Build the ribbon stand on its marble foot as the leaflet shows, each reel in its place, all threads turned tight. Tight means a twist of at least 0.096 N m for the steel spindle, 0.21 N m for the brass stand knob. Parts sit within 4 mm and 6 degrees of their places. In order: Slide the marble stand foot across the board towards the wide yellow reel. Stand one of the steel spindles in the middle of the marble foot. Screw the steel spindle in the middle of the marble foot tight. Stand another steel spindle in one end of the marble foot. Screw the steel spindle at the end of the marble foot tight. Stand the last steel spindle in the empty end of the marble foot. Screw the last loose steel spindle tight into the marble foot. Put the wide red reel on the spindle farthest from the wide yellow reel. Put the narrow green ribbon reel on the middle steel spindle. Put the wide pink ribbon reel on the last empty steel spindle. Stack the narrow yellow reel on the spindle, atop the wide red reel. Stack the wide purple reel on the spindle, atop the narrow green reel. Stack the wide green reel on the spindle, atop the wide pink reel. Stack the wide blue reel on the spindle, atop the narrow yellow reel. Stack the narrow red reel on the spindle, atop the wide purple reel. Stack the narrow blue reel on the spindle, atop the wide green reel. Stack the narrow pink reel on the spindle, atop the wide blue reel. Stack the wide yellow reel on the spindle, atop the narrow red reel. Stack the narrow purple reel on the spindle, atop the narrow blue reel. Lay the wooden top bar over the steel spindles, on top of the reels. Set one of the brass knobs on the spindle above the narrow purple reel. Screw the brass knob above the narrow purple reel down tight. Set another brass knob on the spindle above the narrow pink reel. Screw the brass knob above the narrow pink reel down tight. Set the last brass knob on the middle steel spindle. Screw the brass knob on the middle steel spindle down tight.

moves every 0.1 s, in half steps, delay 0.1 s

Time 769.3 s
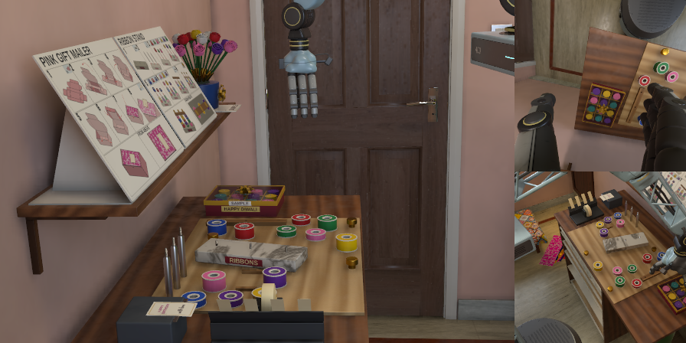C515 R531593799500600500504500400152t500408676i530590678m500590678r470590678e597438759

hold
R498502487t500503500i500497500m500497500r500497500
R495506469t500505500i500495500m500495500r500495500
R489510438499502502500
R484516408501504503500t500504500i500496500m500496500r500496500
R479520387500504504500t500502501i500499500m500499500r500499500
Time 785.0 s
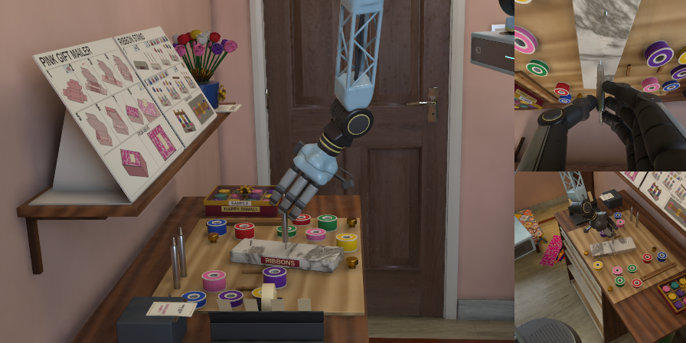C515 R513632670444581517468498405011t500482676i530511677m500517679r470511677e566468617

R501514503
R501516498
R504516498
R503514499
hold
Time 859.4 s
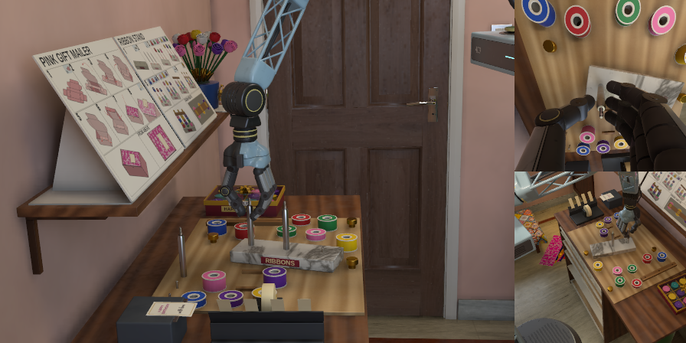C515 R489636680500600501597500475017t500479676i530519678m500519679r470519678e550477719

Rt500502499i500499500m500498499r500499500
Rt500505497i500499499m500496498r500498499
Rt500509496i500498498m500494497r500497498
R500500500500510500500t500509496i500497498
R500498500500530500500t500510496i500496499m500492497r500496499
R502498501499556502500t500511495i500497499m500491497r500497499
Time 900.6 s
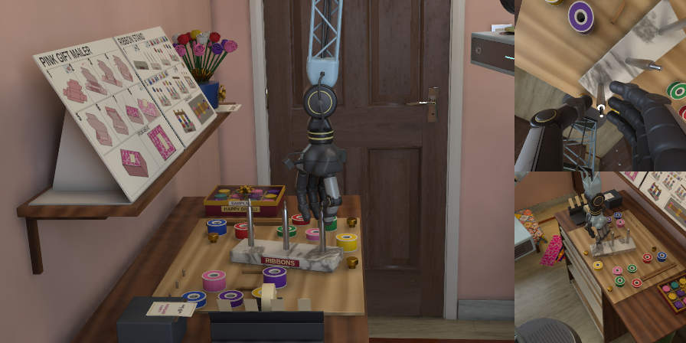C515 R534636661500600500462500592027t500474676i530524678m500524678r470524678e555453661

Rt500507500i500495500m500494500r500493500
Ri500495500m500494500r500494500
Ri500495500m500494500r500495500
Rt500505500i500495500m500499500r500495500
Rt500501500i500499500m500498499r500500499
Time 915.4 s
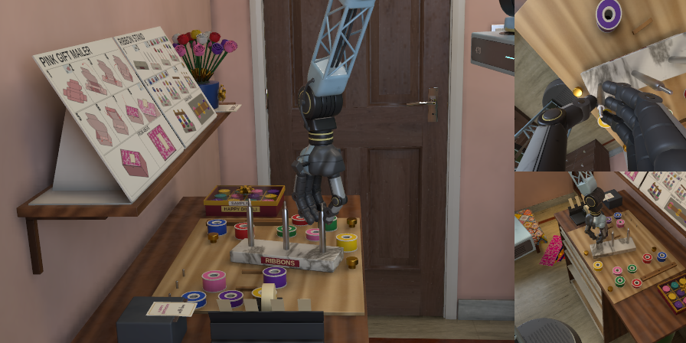C515 R534636662500600500430500572011t500483676i530512677m500518678r470512677e570469611

R502498501500498500500t500499500m500501500
R500498500500494500500i500501500r500501500
R499498502500480500500t500499500i500502500m500501500r500502500
R500500500500464500500t500499500
R502500501500442500500t500497500i500503500m500503500r500503500
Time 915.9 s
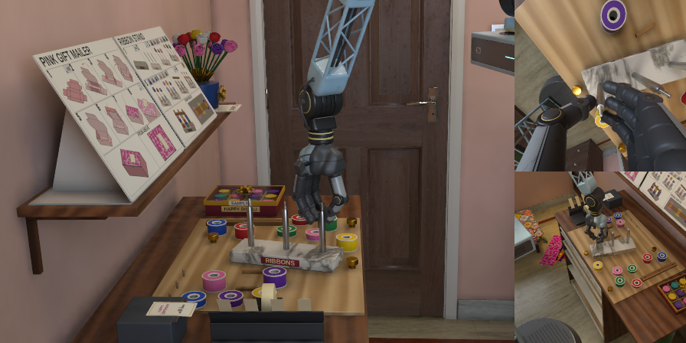C515 R534636662500600500423500564015t500481676i530513677m500519678r470513677e570469611

R502500501500424500500t500493499i500508500m500506499r500508500
R501500503500418500500i500509501m500506500r500509501
R499500502500416500500t500495500i500508501m500503500r500508501
R499500502500416500500
R500500500500416500500m500499500
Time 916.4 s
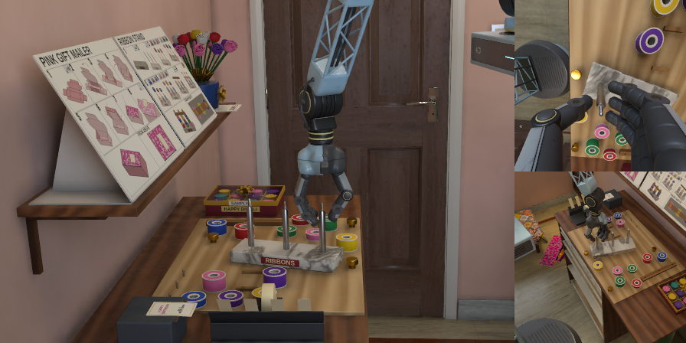C515 R534636662500600500400500499027t500474676i530522678m500525678r470522678e569468613

R502500501500416500500
R499500502500416500500r500501500
R499500502500416500500
R500500500500416500500
R500500500500416500500e501502498
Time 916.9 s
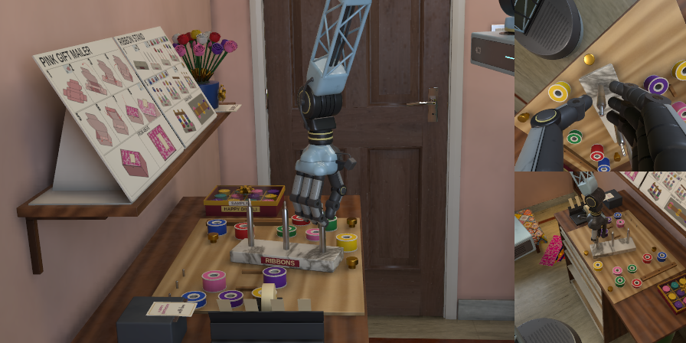C515 R534636662500600500429500430027t500474676i530523678m500524678r470524678e568467614

R499500502500416500500
R499500502500416500500
R499500502500416500500
R499500502500416500500
R500500500500416500500
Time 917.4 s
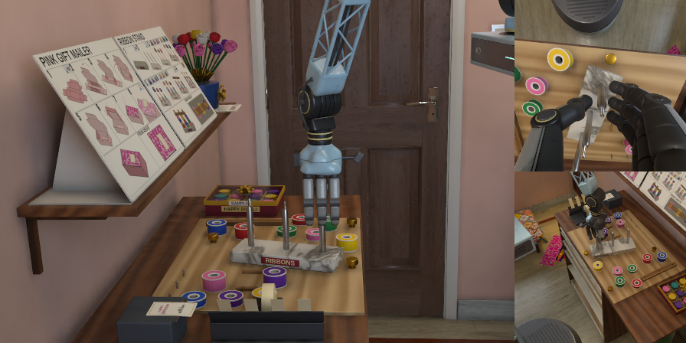C515 R534636663501600500499500400027t500474676i530523678m500524678r470524678e568467615

R500500500500416500500
R500500500500418500500
R498500499500418500500e499498502
R498500499500416500500
R501500498500416500500
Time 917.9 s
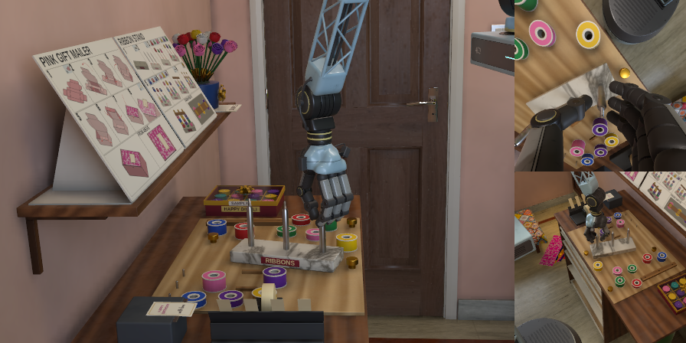C515 R534636662501600500569499427027t500474676i530523678m500524678r470524678e567466617

R500500500500416500500
R500500500500416500500
R498500499499416502500e496492511
R501498498499416502500
R501498498500416500500
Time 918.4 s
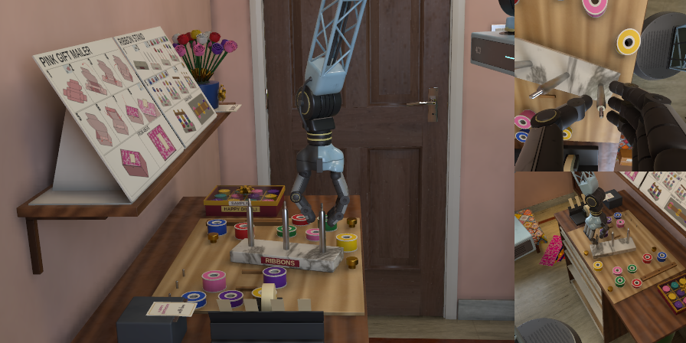C515 R534637662500600500600500497027t500474676i530523678m500524678r470524678e566464620

R500500500500416500500
R500500500500416500500
R500500500500416500500
R501500498500416500500
R501500498500416500500
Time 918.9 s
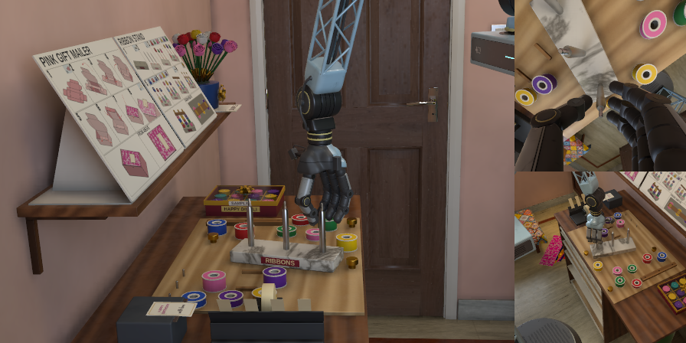C515 R534636662500600500573500568027t500474676i530523678m500524678r470524678e564462624

R502498501500414500500
R502498501500412500500
R502500501500412500500
R502500501500418500500
R500500500498430499500
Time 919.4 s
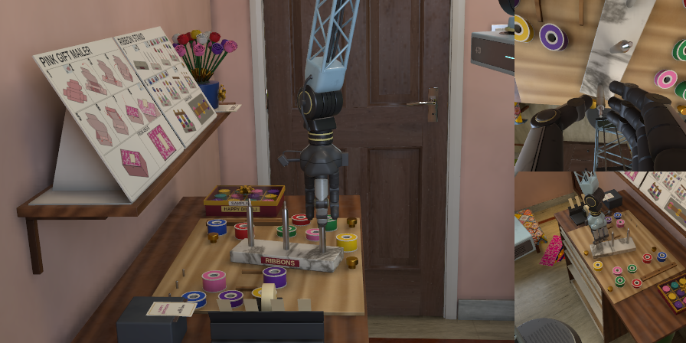C515 R534636662500600501503499600027t500474676i530523678m500524678r470524678e562459632

R500500500498446499500e488488541
R500500500500472500500
hold
hold
Rt500501500i500499500
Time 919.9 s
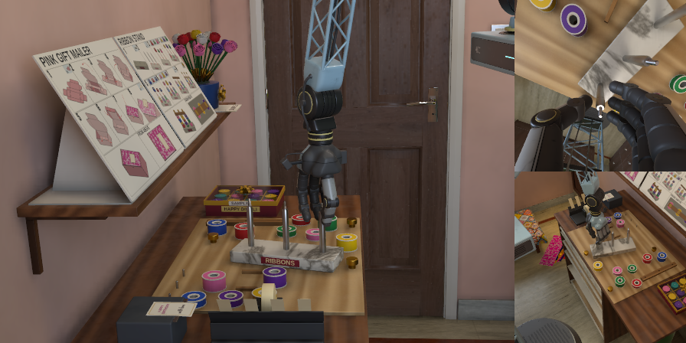C515 R534636662500600500471500596027t500474676i530523678m500524678r470524678e560457639

Rt500504500i500496500m500496500r500496500
Rt500505500i500495500m500492500r500493500
Rt500505500i500495500m500495500r500491500
Rt500505500i500495500m500495500r500495500
Rt500505500i500495500m500499500r500496500
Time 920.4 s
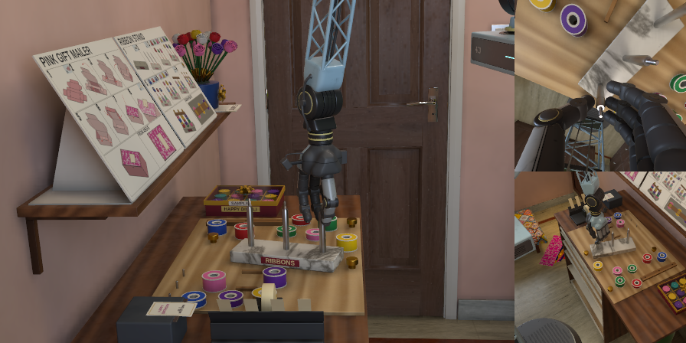C515 R534636662500600500472500596016t500479676i530518678m500519678r470517678e560457639

Rt500501500i500499500r500501500
Rt500505498i500498499m500497499r500498499
Rt500511495i500496498m500493497r500495498
R500500500500516500500t500513494i500494498m500491497r500493498
R500500500500538500500
R499498502500560500500t500512495i500496499m500490497r500496499
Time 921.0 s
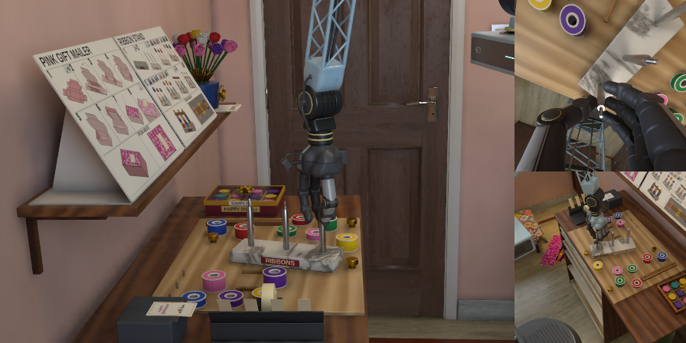C515 R534637662500600500476500597011t500483675i530512677m500518678r470511676e560457638

R499498502500576500500t500511496i500498499
R499498502500586500500
R501498503500588500500t500510496
R501498503500588500500t500510496
R501498503500586500500t500509497i500501501
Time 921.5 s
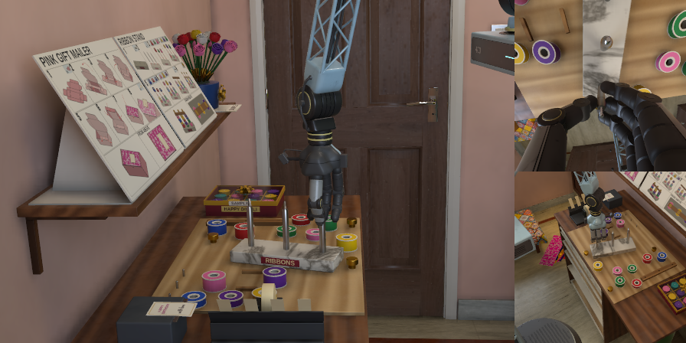C515 R534637662501600500543500590011t500484675i530509675m500518678r470508676e563460629

R500498504500584500500t500508497m500491497r500501500
R501498503500584500500
R501500503500584500500t500508497i500501500r500501501
R501500503500584500500
R501500503500584500500t500507497
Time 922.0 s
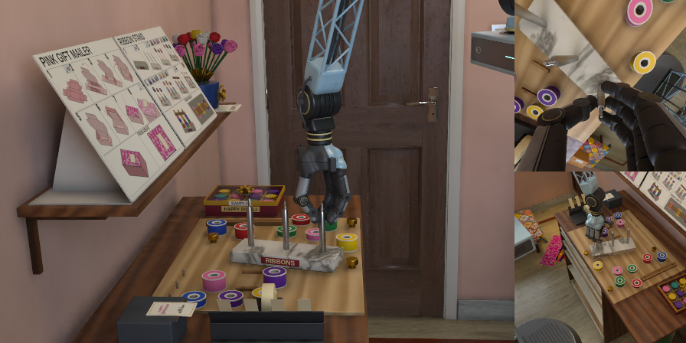C515 R534637662501600500594500534011t500483675i530510676m500518678r470509676e565463623

R501500503500584500500
R501498503500584500500t500507498
R502500504500584500500e511514472
R502500504500584500500t500506498
R502500501501586498500m500492498r500501500e509514475
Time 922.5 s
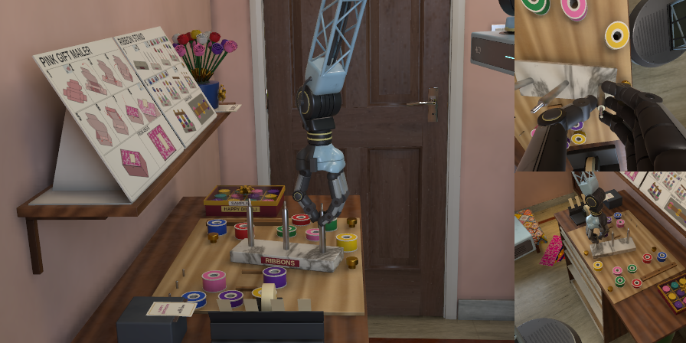C515 R534637662500600499591499458011t500484675i530510676m500518678r470509676e566465619

R502500501501586498500i500501501
R502500501500584500500t500505498
R502500501500584500500
R502500501500584500500t500504498
R502500501500584500500
